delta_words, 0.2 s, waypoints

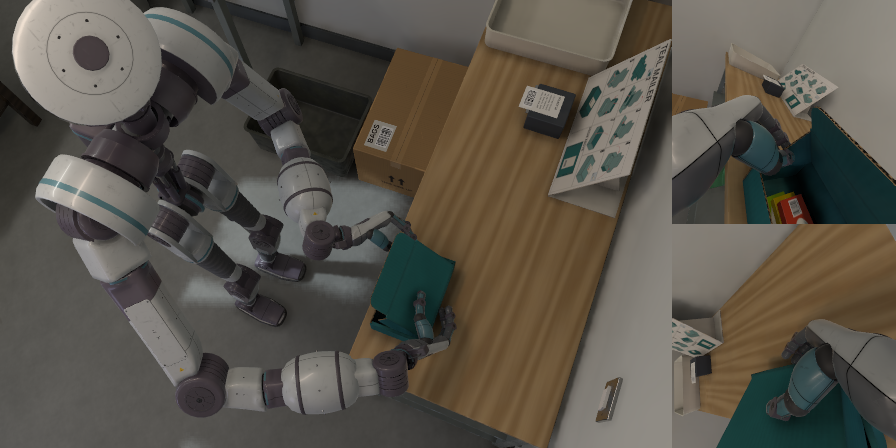R 72 1652 377, 10 23 97, 65 72 -24, 81, tips 22 7 153, 30 108 154, 6 108 154. L 17 1639 543, 80 43 -42, -48 4 -87, 0, tips 26 -48 153, 29 -68 155, 6 -64 153. Base. Camera 2535, -11 93 35, 99 11 0

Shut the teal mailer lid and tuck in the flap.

R down 1 tipaway 0 close 1t496501500i500500500m500501500 L right 1 near 1 tipaway 0t500501500i500499500m500499500 B500500500
